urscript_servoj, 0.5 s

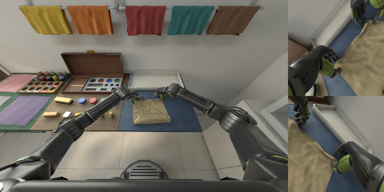R joints 56 32 -71 83 38 -55 40, 587 -125 820, 1 0 -100, 96 27 2, 32, tips 15 24 124, 21 70 125, 4 71 125, -13 71 122, -28 73 110. L joints 44 23 -56 86 26 -64 35, 566 72 817, 3 0 -100, -96 29 -3, 32, tips 15 -24 124, 21 -70 125, 4 -70 125, -13 -71 121, -28 -73 109. Torso joints 438. Base. Head 0 49. Camera 102 0 1404, 66 0 -75, 0 -100 0
servoj([0.9715, 0.5577, -1.2362, 1.4525, 0.6693, -0.9562, 0.6934]) # right
rq_move(171) # right
set_thumb([0.015, 0.024, 0.124]) # right
set_index([0.021, 0.070, 0.125]) # right
set_middle([0.004, 0.071, 0.125]) # right
set_ring([-0.013, 0.071, 0.122]) # right
set_little([-0.028, 0.073, 0.110]) # right
servoj([0.7722, 0.3940, -0.9789, 1.5064, 0.4561, -1.1202, 0.6068]) # left
rq_move(171) # left
set_thumb([0.015, -0.024, 0.124]) # left
set_index([0.021, -0.070, 0.125]) # left
set_middle([0.004, -0.070, 0.125]) # left
set_ring([-0.013, -0.071, 0.121]) # left
set_little([-0.028, -0.073, 0.109]) # left
set_torso([0.438])
set_base([0.000, 0.000, 0.0000])
set_head([0.0017, 0.8499])

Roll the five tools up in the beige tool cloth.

servoj([0.9643, 0.5514, -1.2376, 1.4347, 0.6648, -0.9415, 0.6890]) # right
servoj([0.7661, 0.3897, -0.9812, 1.4899, 0.4508, -1.1044, 0.6038]) # left
set_thumb([0.015, -0.023, 0.124]) # left
set_base([0.000, 0.000, -0.0001])
